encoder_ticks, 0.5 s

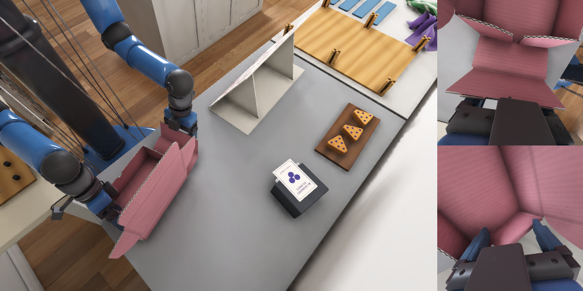R joints -4 -4 106 -6 -73 -79, 515 -207 62, 49 -7 -87, 86 -10 50, 94. L joints -9 6 95 14 -96 -72, 473 100 42, 4 -25 -97, -99 -12 -1, 80. Torso joints 747. Base. Camera 814 -146 748, -27 38 -89, 81 59 0
2002,2001,3251,1978,1223,1153,94,1946,2116,3127,2205,951,1226,80,747,0,0,2048

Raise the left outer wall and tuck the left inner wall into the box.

2009,2025,3202,1998,1192,1137,94,1887,2153,3152,2168,885,1291,80,746,0,0,2048
